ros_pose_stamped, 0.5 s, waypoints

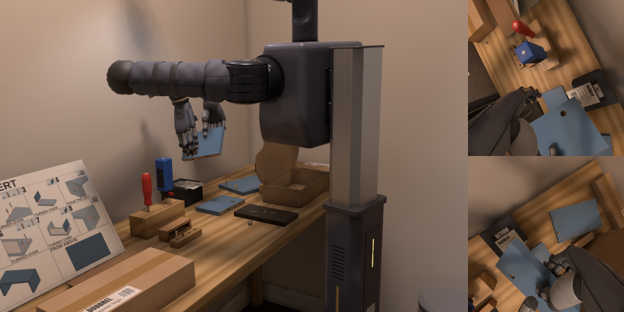R 505 -29 262, -36 56 -75, 29 -69 -66, 10, tips 17 35 123, 23 61 125, 5 58 125, -12 55 122, -28 58 109. L 507 36 271, 15 -72 -68, 40 -58 71, 96, tips 14 27 114, 21 -121 114, 4 -122 116, -12 -121 112, -29 -118 92. Base. Camera -713 1053 569, 69 -69 -23, -71 -70 -4
right_pose: {position: {x: 0.5047, y: -0.0286, z: 0.2618}, orientation: {x: -0.912, y: -0.205, z: 0.125, w: 0.333}}
right_gripper: {position: 0.0095}
right_thumb: {thumb_x: 0.0172, thumb_y: 0.0353, thumb_z: 0.1234}
right_index: {index_x: 0.0233, index_y: 0.0614, index_z: 0.1252}
right_middle: {middle_x: 0.0046, middle_y: 0.0583, middle_z: 0.1251}
right_ring: {ring_x: -0.0122, ring_y: 0.0552, ring_z: 0.1217}
right_little: {little_x: -0.0281, little_y: 0.0576, little_z: 0.1089}
left_pose: {position: {x: 0.5070, y: 0.0362, z: 0.2708}, orientation: {x: 0.890, y: 0.218, z: -0.012, w: 0.400}}
left_gripper: {position: 0.0960}
left_thumb: {thumb_x: 0.0137, thumb_y: 0.0267, thumb_z: 0.1141}
left_index: {index_x: 0.0211, index_y: -0.1209, index_z: 0.1144}
left_middle: {middle_x: 0.0042, middle_y: -0.1218, middle_z: 0.1157}
left_ring: {ring_x: -0.0122, ring_y: -0.1215, ring_z: 0.1121}
left_little: {little_x: -0.0286, little_y: -0.1179, little_z: 0.0916}
base: {forward: 0.0000, left: 0.0000, turn_left: 0.000}

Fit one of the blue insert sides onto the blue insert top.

right_pose: {position: {x: 0.5280, y: -0.1033, z: 0.2067}, orientation: {x: -0.981, y: -0.106, z: 0.069, w: 0.144}}
right_gripper: {position: 0.0000}
right_thumb: {thumb_x: 0.0172, thumb_y: 0.0703, thumb_z: 0.1054}
right_index: {index_x: 0.0203, index_y: 0.0406, index_z: 0.1160}
right_middle: {middle_x: 0.0050, middle_y: 0.0458, middle_z: 0.1191}
right_ring: {ring_x: -0.0114, ring_y: 0.0496, ring_z: 0.1191}
right_little: {little_x: -0.0280, little_y: 0.0576, little_z: 0.1089}
left_pose: {position: {x: 0.4894, y: 0.0485, z: 0.2833}, orientation: {x: 0.851, y: 0.395, z: 0.032, w: 0.346}}
left_thumb: {thumb_x: 0.0153, thumb_y: 0.0276, thumb_z: 0.1140}
left_index: {index_x: 0.0212, index_y: -0.1209, index_z: 0.1143}
left_middle: {middle_x: 0.0043, middle_y: -0.1218, middle_z: 0.1150}
left_ring: {ring_x: -0.0121, ring_y: -0.1223, ring_z: 0.1120}
left_little: {little_x: -0.0285, little_y: -0.1181, little_z: 0.0916}
base: {forward: -0.0001, left: 0.0000, turn_left: 0.000}
